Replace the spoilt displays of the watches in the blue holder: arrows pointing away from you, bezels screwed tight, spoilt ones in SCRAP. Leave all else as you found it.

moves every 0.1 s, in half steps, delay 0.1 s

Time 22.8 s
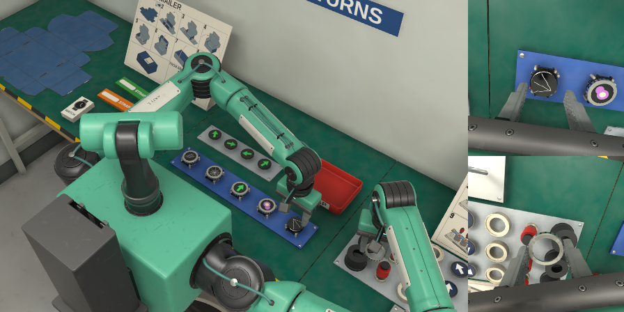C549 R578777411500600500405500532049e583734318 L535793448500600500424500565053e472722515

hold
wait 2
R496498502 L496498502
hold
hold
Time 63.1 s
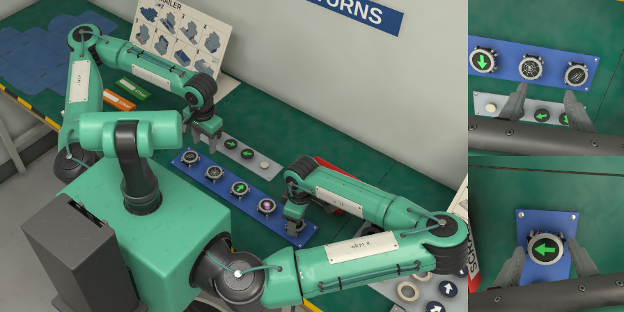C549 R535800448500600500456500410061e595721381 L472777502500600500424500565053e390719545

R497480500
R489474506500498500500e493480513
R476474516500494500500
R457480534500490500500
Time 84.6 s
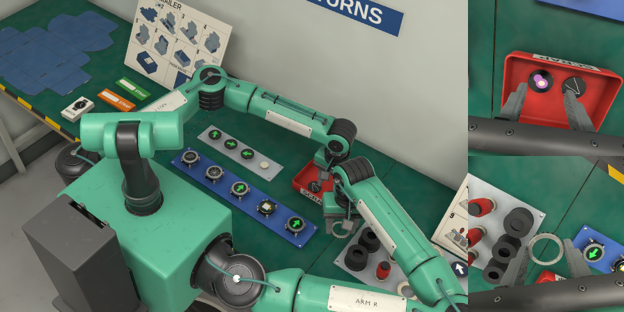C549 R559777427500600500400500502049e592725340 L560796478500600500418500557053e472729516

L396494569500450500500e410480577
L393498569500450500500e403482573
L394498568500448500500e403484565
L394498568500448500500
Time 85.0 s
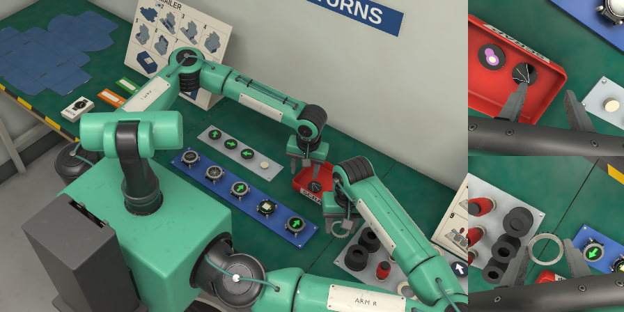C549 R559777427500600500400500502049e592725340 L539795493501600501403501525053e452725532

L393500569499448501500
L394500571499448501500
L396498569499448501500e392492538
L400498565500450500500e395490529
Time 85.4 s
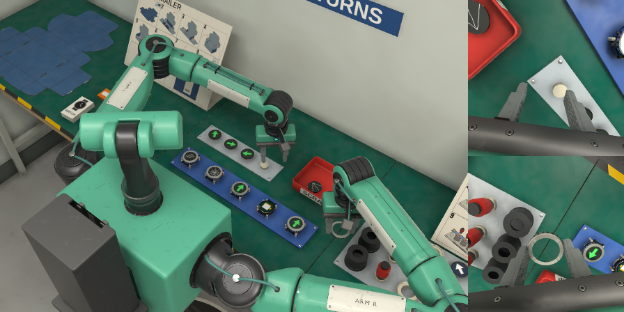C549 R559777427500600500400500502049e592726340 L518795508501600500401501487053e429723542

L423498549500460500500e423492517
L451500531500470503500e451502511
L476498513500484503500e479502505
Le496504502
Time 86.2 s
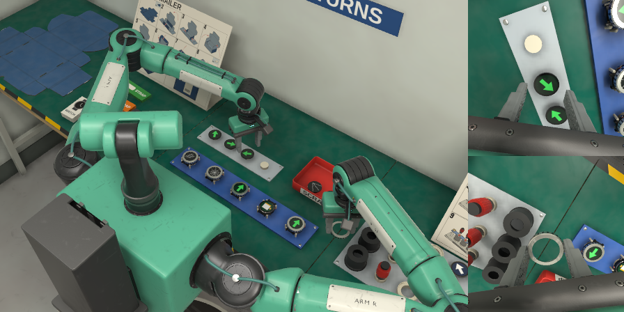C549 R559777427500600500400500502049e592726340 L504795517500600500408500461053e417723545

L497526503
L494530503
L494526503
L494520500
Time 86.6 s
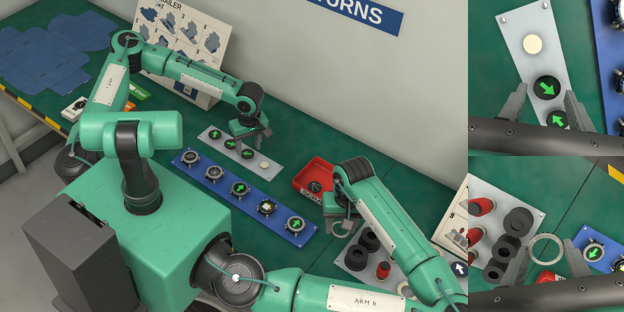C549 R559777427500600500400500502049e592726340 L504800518500600500408500461053e417726545

L497514500
L499508499
hold
L497500500
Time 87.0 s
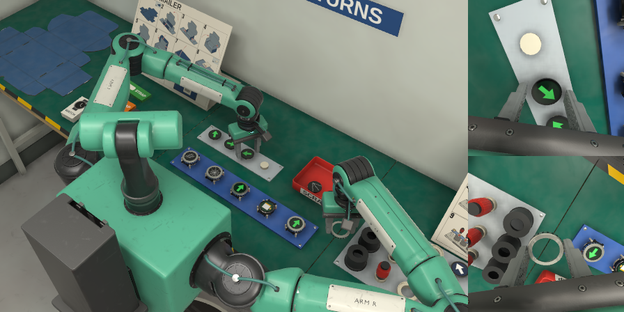C549 R559777427500600500400500502049e592726340 L504803518500600500408500461053e417727546

L497500500501500499496
Le500498500
L499498499500500500496
L499496499500500500496
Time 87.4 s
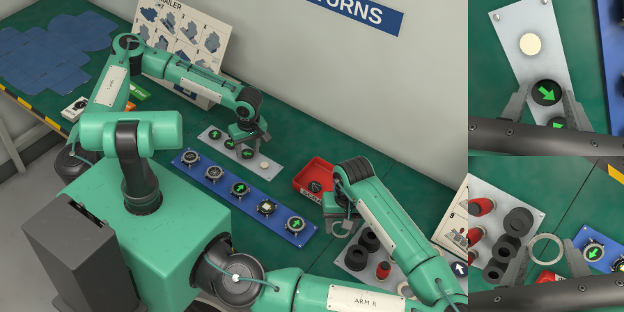C549 R559777427500600500400500502049e592726340 L504803518500600501408501461048e417727546

hold
L497498500499500499496
hold
L497500500500500500496
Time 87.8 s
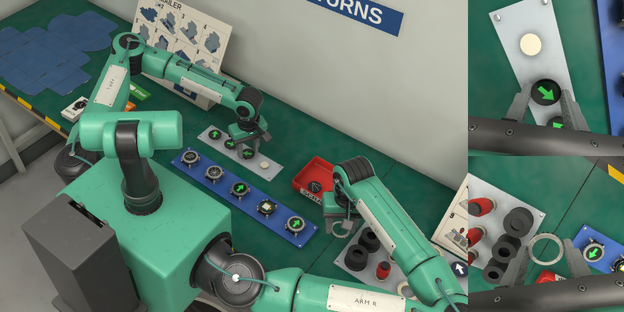C549 R559777427500600500400500502049e592726340 L504803518500600500408501461042e417727546

hold
hold
hold
hold
L499492499
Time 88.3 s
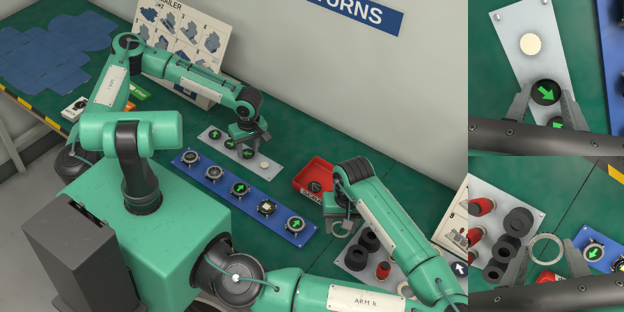C549 R559777427500600500400500502049e592726340 L504803518500600500408500461042e417727546

L498484496500504500500
L502474486500522500500
L509468467500546500500e520482494
L520456433500578500500e542478488
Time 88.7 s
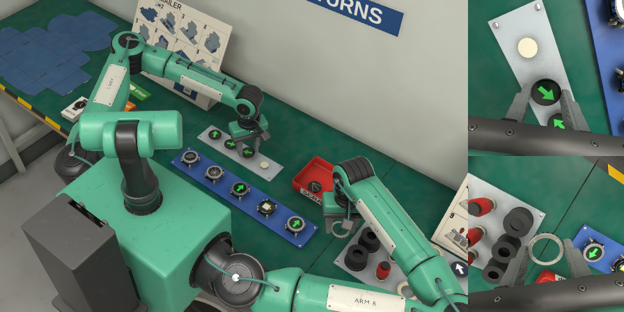C549 R559777427500600500400500502049e592726340 L505799515500600500403500476042e419724545

L530446404500600500500e562478482
L534456392500610500500e574484477
L534474389499612501500e580494474
L533488390499612501500e583504471
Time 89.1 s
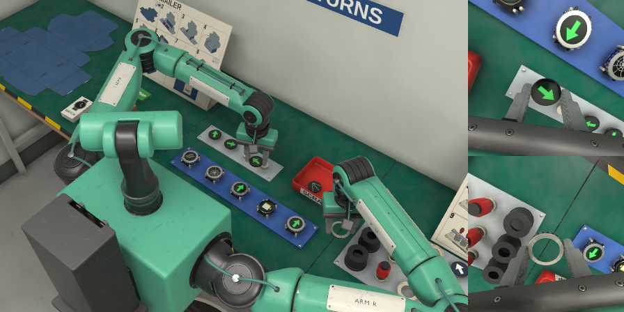C549 R559777427500600500400500502049e592726340 L511790493500600501414500550042e433720540

L535494390499612501500e588508465
L535496390500612500500e587508461
L531500395500608500500e585514457
L523500420499590499500e564516464
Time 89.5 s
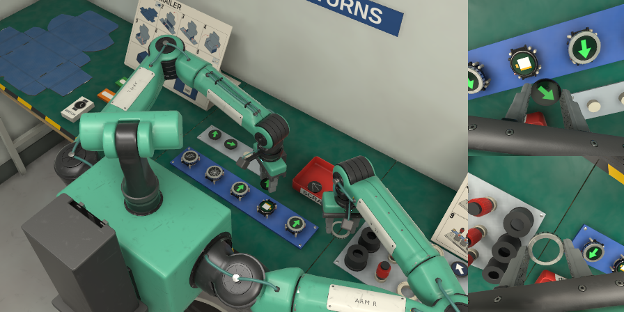C549 R559777427500600500400500502049e592726340 L519790470500600501477499597042e451722532

L514498450497566500500e538510478
L504498479499536499500
L498498493
hold
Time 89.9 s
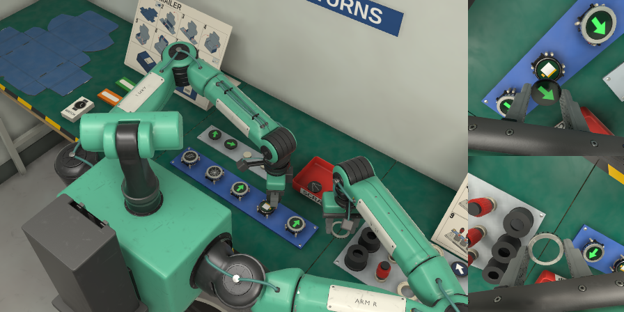C549 R559777427500600500400500502049e592726340 L521790463501600500508500600042e456723529

hold
L494508500
L489516500
L482524502500498500500
L479526502
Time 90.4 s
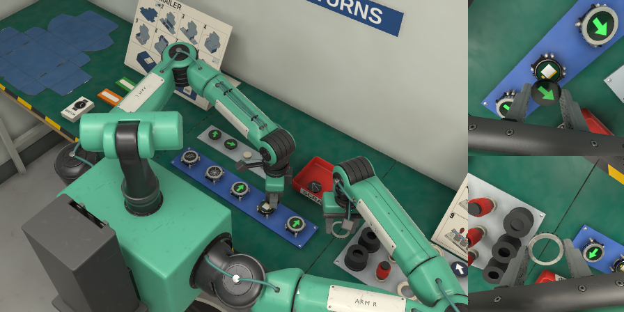C549 R559777427500600500400500502049e592726340 L520792463501600500508500600042e455725530

L480528500500498500500
L484524499
L492518500
L496514502
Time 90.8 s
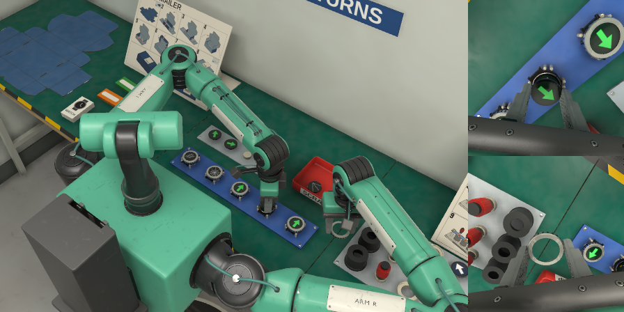C549 R559777427500600500400500502049e592726340 L517798464501600500506500600042e454728531

L497510500
L497506500
hold
L497500500
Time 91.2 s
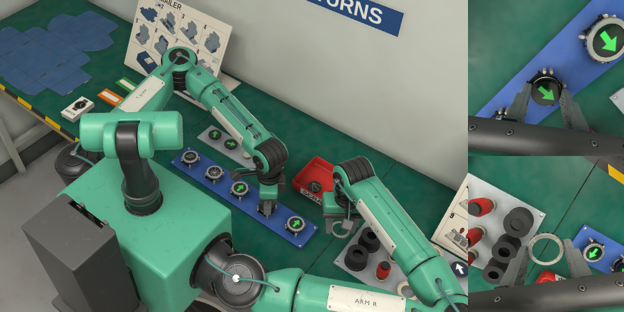C549 R559777427500600500400500502049e592726340 L517800464501600500506500600042e454729531

hold
hold
L497500500500500500511
hold
hold
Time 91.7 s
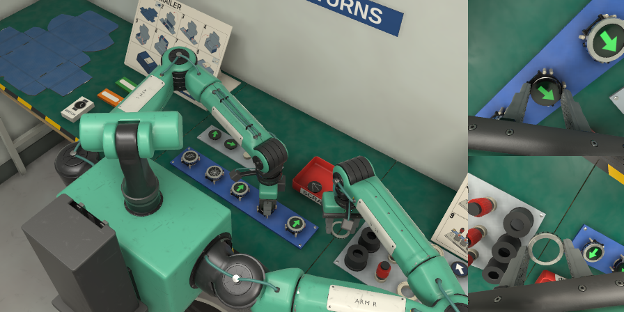C549 R559777427500600500400500502049e592726340 L517800464500600500506500600053e454729531

hold
R490498504500496500500 L499494499
R479498513500490500500 L499486499
R457498534501482499500 L492476506500496500500
R431498555501474499500e515466594 L479470516500490500500
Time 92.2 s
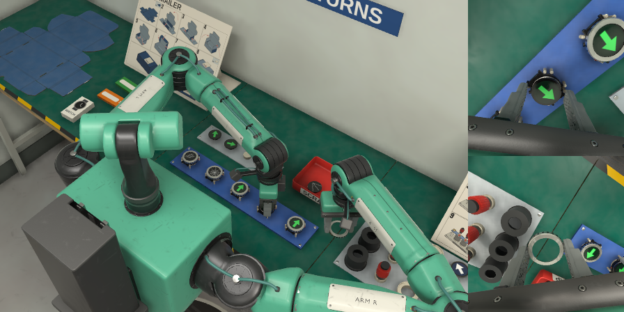C549 R557777429500600500400500497049e593724345 L517798464500600500506500600053e454728531

R413498571500470500500e512458627 L456458535500484500500
R406502576500468500500e506464636 L428442556500478500500
R406508576501468501500e496474637 L410430572500474500500
R407516574501468501500e487486642 L404428575500472500500
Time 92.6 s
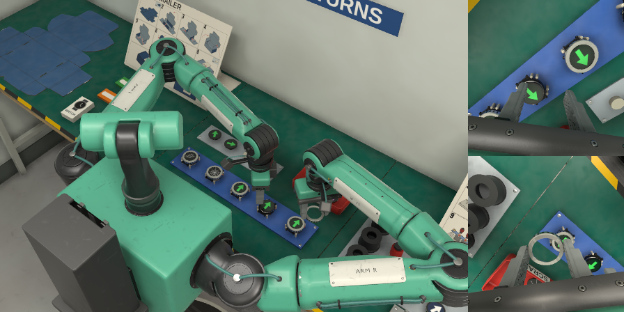C549 R539778444500600500403500475049e594716373 L506789473500600500493500600053e437721539

R408534573501468501500e478496642 L407438574500472500500
R408556573501468501500 L407458574499472501500
R421564563501468501500 L407478574499472501500e366496519
R444558544501468501500 L406488576501472501500
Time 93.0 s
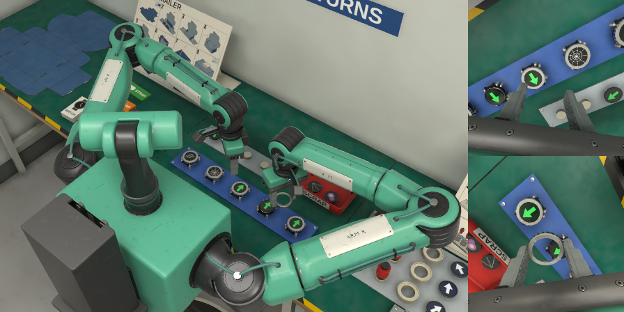C549 R520786459500600499412499453049e589717402 L487778489501600500473500596053e409717545

R469542523503472500500 L406492573501472501500
R489528506501478499500 L407496572501470501500
R499516501501486499500 L408498573499470501500
L410500574499472501500e369524475
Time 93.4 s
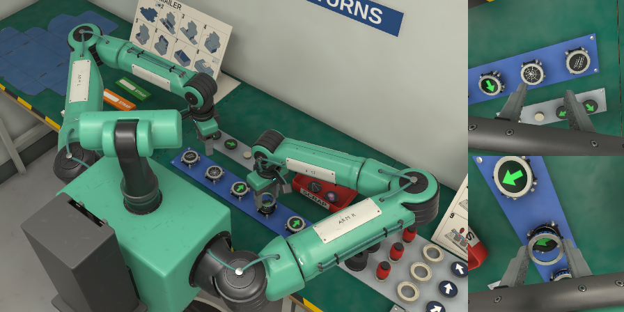C549 R515795464500600500422500438049e588721409 L467777505501600501453500588053e379721544

L410500574501472501500
L408498573501472501500
L408498573501472501500
L410498574501472501500
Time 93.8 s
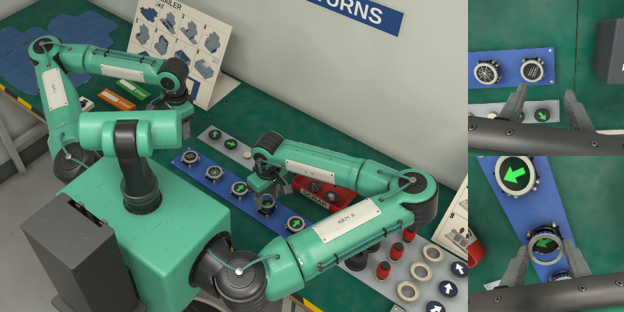C549 R515795464500600500423500437049e588722409 L448777522501600500436501577053e353727536

L424498563501476501500
L447498544500480500500
L472498523501488501500
hold
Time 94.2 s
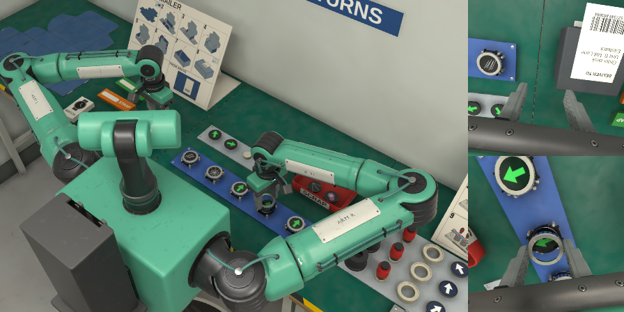C549 R515795464500600500423500437049e588722409 L434777534501600500424501566053e341732529

hold
hold
hold
hold
hold
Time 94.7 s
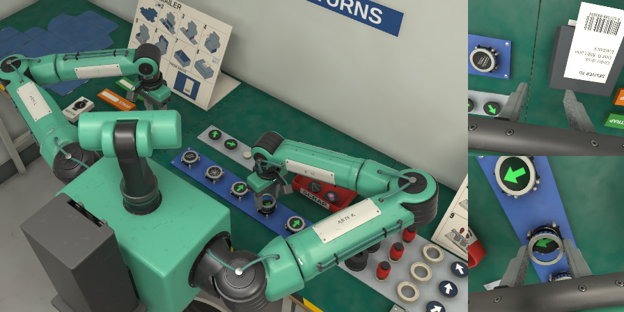C549 R515795464500600500423500437049e588722409 L433777534500600500424500565053e341732529

R504500496 L503496497
L504496496
hold
hold
hold
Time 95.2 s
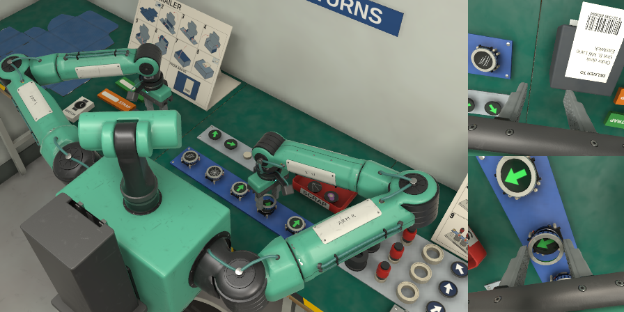C549 R515795464500600500423500437049e588722409 L434777534500600500424500565053e342732529

R500510497
R500522497
R500524497
R500516497
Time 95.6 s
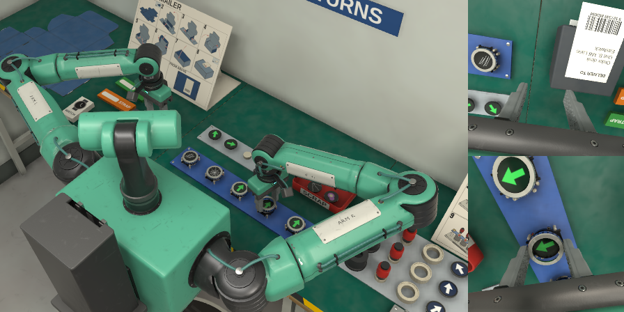C549 R515799464500600500423500437049e588724409 L434777534500600500424500565053e342732529

R500510497
R500506497500502500500
R500502497500518500500
R500500497500542500500
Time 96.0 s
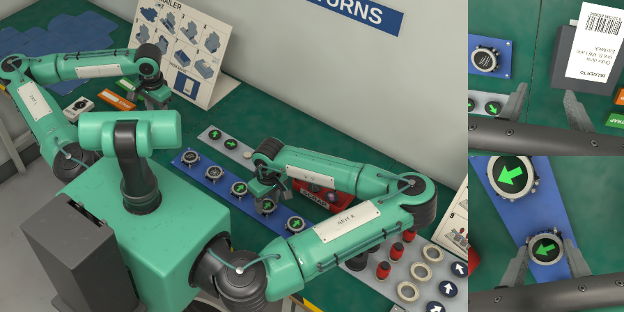C549 R515800464500600500420500441049e588725410 L434777534500600500424500565053e342732529

R501500499500576500500e500496500
R501500499500604500500
R501500499500618500500e500498500
R501500499500620500500
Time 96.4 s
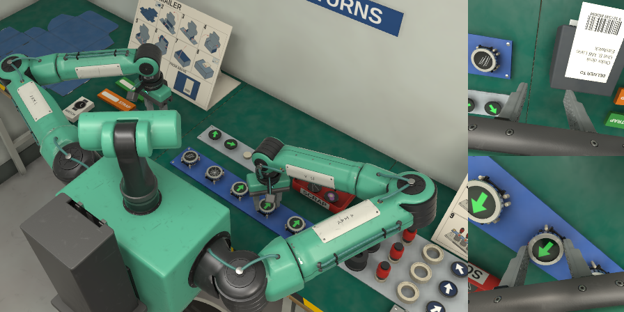C549 R515800464500600500400500504049e588724410 L434777534500600500424500565053e342732529

R501500499500622500500e499496501 L500498497
R500500497500622500500
R500500497500622500500e500496500
R500500497500620500500
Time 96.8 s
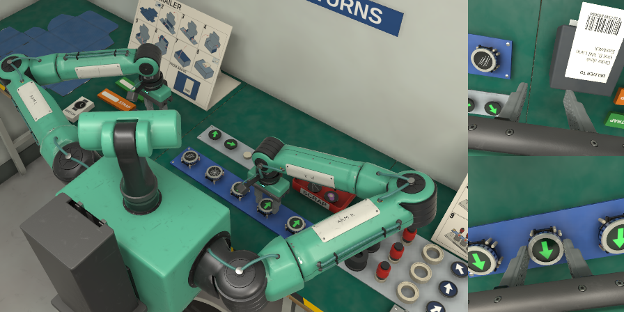C549 R515801464500600500440500580049e588724410 L434777534500600500424500565053e342732529

R500500497500620500500e500498500
R500500497501622499500
R500500497501622499500e500496500
R500500497500622500500
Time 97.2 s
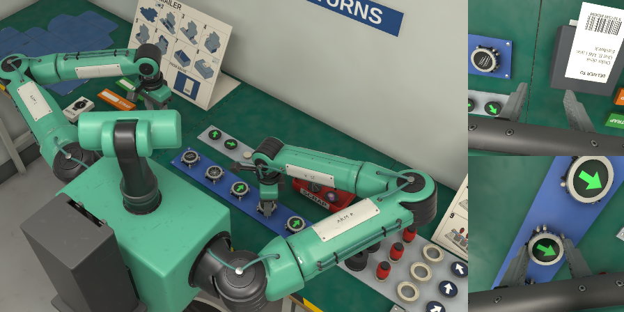C549 R515801464500600500523500597049e588723410 L434777534500600500424500565053e342732529

R500500497500620500500e500496500
R500500497500620500500
R500500497500622500500e500494500
R500500497500622500500
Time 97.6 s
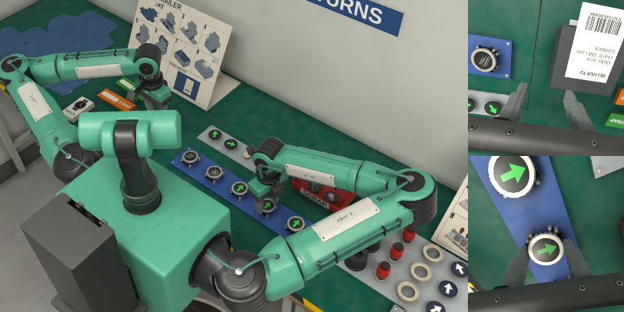C549 R515801464500600500590500544049e588722410 L434777534500600500424500565053e342732529

R500500497501622499500e499494501
R500500497501622499500
R500500497500620500500e500496500
R500500497500620500500
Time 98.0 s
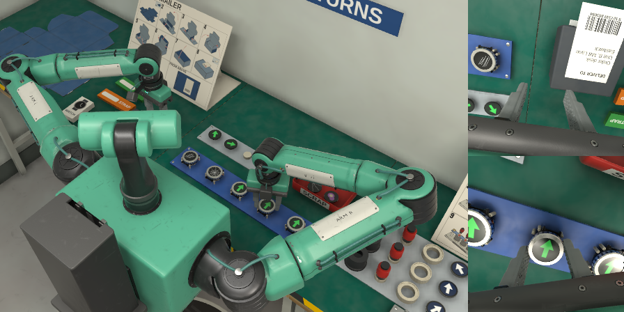C549 R515801464500600500591500459049e587721410 L434777534500600500424500565053e341732529

R500500497500622500500e499494501
R500500497500622500500
R500500497500622500500e499494501
R501500499500616500500
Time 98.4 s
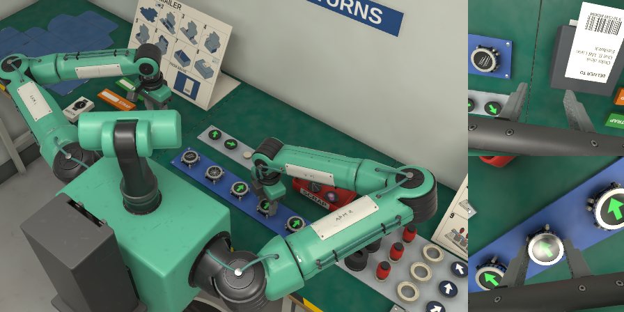C549 R515801464500600500526500404049e587719410 L434777534500600500424500565053e342732529

R501500499500596500500e499496501
R501500499500570500500
R500500497500540500500
hold
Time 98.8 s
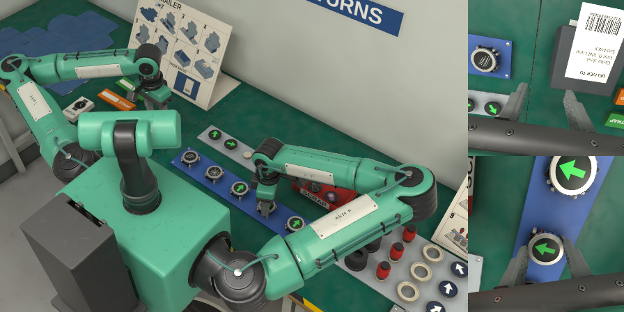C549 R515801464500600500474500404049e587719410 L434777534500600500424500565053e342732529

hold
hold
R500500497500500500510
R500500497500500500508
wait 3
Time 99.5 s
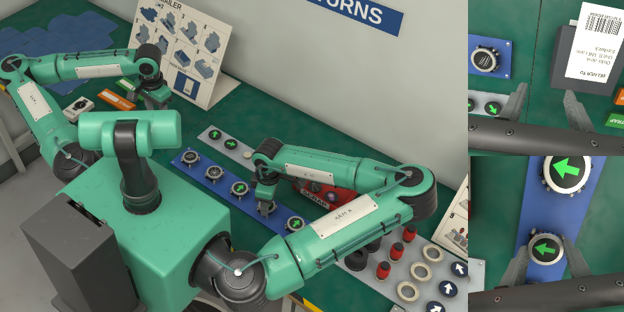C549 R515801464500600500473500404056e587719410 L434777534500600500424500565053e342732529

hold
R501498499500474500500
R501498499500426500500e500500500
R501498499500392500500
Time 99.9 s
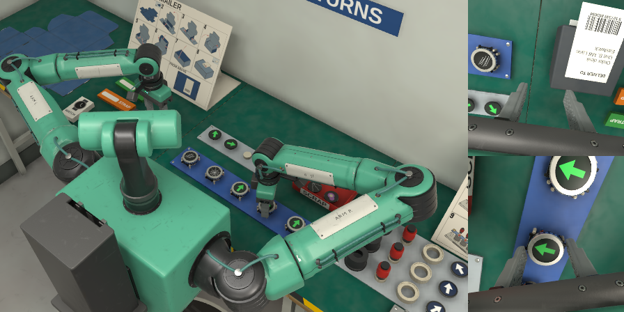C549 R515801464500600500496500400057e587719410 L434777534500600500424500565053e341732529

R500498497500382500500
R500498497500380500500e500504500
R500498497501380501500 Le504494501
R500498497501380501500
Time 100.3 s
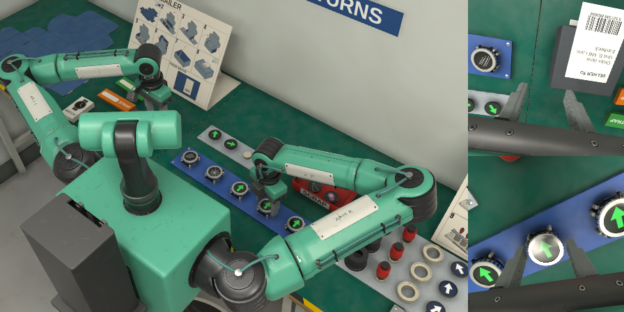C549 R515801464500600500573500432057e587720410 L434777534500600500424500565053e341732529

R500498497500380500500
R501500499500378500500
R500500500500378500500e503504500
R501500499501380501500
